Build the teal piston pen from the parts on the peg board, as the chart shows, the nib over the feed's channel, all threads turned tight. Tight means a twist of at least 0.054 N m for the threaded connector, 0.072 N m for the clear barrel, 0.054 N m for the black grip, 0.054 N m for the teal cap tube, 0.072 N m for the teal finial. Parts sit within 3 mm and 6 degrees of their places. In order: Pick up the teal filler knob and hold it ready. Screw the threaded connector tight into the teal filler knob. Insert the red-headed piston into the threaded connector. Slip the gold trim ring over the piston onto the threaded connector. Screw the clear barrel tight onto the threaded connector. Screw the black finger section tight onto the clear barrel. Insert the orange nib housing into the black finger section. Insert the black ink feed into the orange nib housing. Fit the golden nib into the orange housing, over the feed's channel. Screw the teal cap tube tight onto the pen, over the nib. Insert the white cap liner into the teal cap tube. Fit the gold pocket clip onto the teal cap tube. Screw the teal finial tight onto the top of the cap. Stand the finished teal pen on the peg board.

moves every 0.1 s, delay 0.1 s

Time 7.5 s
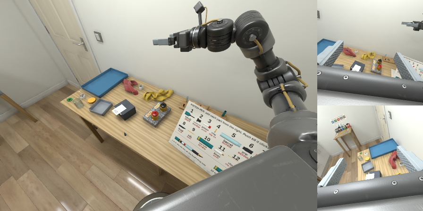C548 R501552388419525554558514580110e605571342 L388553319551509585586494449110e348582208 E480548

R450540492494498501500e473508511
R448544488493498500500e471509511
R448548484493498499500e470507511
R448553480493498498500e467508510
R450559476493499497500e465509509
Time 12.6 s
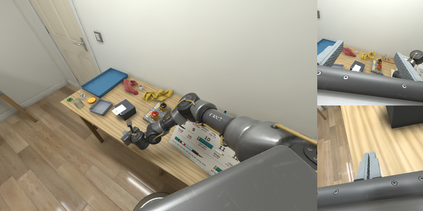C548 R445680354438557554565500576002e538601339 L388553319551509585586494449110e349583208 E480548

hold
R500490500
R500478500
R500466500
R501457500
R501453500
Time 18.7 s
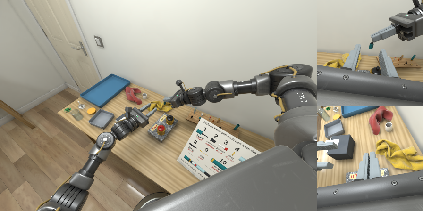C548 R510633383433558547557500582002e613566338 L498635370570500571571500430040e426635263 E480548

L521516517500501500500e510487522
L510508509e506493513
Le501498504
hold
hold
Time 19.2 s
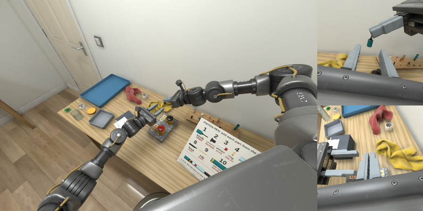C548 R510633383433558547557500582002e613566338 L504640375571500571571500429040e429631269 E480548

L506501507500499501488e504495508
L513501514e508489516
L516500517e511486520
L515501516e512486519
L512500512e511488516
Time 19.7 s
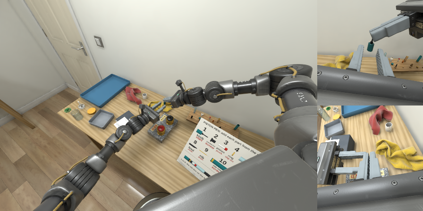C548 R510633382433558547557500582002e613566337 L510640381570500571571500430028e433626276 E480548

L509499508e508491511
L504499504
hold
R500499500
L500500500500500500472
hold
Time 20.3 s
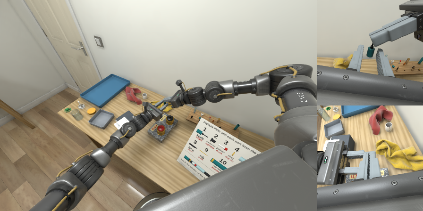C548 R510633383433558547557500582002e613566338 L513640384570500571571500430028e435624279 E480548

hold
hold
hold
hold
R500500500500500500514
hold
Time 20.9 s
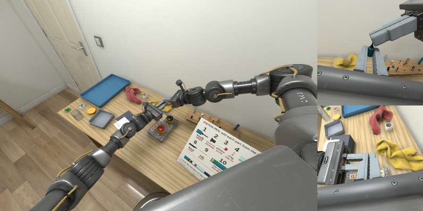C548 R510633383433558547557500582006e613566338 L513640384570500571571500430012e435624279 E480548

hold
hold
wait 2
R500488499499499498508
R503477499498497495500
R516479501497495491500
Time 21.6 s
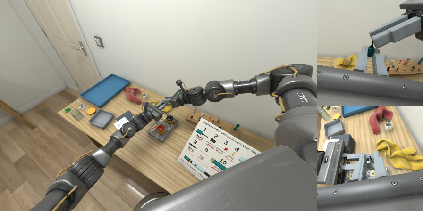C548 R510630382433559546556499583023e614562338 L513640384570500571571500430012e435624279 E480548

R531489502496493489500
R543501503496493488500
R550510504496493488500
R553515505496493489500
R553516504496494489500e515492487
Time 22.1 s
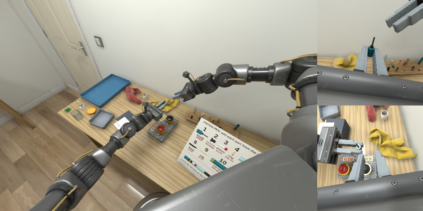C548 R530629384442574534545495589024e623554331 L513640384570500571571500430012e435624279 E480548

R551517501496494489500
R551517498497494489500
R551521494497494489500
R549523490497494489500
R549525486496493488500
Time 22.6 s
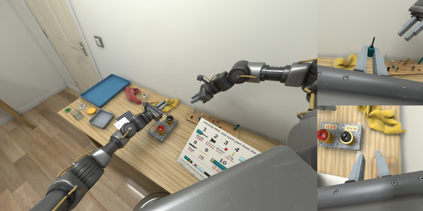C548 R558639383455586523533493594024e629554325 L513640384570500571571500430012e435624279 E480548

R547525484496493488500
R546525482496493488500
R546525482496493488500
R546525482496494488500
R546526482497494488500
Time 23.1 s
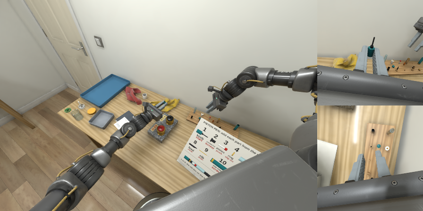C548 R581651375471595512520494598024e632555322 L513640384570500571571500430012e435624279 E480548

R546527482496493488500
R543527483496493489500
R535531486497494489500
R525536491497494489500e490515509
R513534495497495491500e485518515
